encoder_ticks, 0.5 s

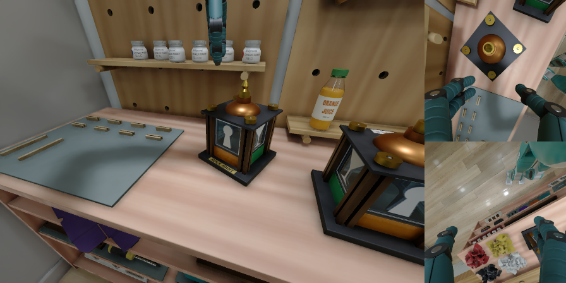R joints 109 108 -72 133 122 -98 -39, 269 -326 386, 0 0 -100, 0 100 0, 126, tips 0 -75 146, 12 74 147, -12 74 147. L joints 84 84 -62 109 -84 91 -91, 448 324 303, 12 3 -99, -73 -68 -10, 68, tips 0 43 146, 12 -42 147, -12 -42 147. Torso joints 481. Base. Head 45 32. Camera 171 63 317, 60 60 -53, 71 -71 0
3289,3278,1226,3560,3432,938,1603,126,0,-75,146,12,74,147,-12,74,147,3006,2999,1342,3290,1091,3078,1008,68,0,43,146,12,-42,147,-12,-42,147,481,0,0,2048,2560,2412

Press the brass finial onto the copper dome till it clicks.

3289,3278,1226,3560,3431,938,1603,126,0,-75,146,12,74,147,-12,74,147,2964,3216,1394,3453,1189,3051,972,70,0,44,146,12,-43,147,-12,-43,147,481,0,0,2048,2558,2413
